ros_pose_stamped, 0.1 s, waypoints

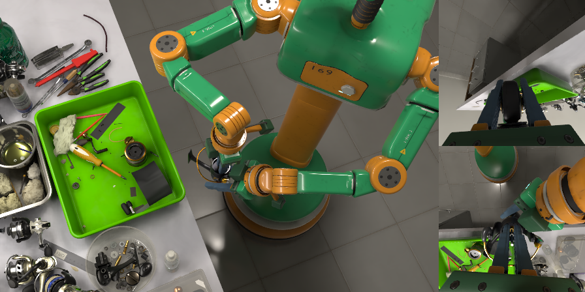R 343 -153 166, 1 -1 -100, 80 61 0, 7. L 345 -166 77, -3 -67 -74, 100 -3 -1, 32. Camera 765 -56 1261, -39 -10 -92, -39 92 6
right_pose: {position: {x: 0.3425, y: -0.1533, z: 0.1657}, orientation: {x: 0.444, y: 0.896, z: -0.003, w: 0.005}}
right_gripper: {position: 0.0074}
left_pose: {position: {x: 0.3450, y: -0.1657, z: 0.0766}, orientation: {x: 0.671, y: 0.650, z: -0.259, w: 0.246}}
left_gripper: {position: 0.0317}

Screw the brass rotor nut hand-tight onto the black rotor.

right_pose: {position: {x: 0.3427, y: -0.1535, z: 0.1696}, orientation: {x: 0.445, y: 0.895, z: -0.002, w: 0.006}}
right_gripper: {position: 0.0086}
left_pose: {position: {x: 0.3452, y: -0.1646, z: 0.0759}, orientation: {x: 0.668, y: 0.652, z: -0.259, w: 0.250}}
left_gripper: {position: 0.0003}
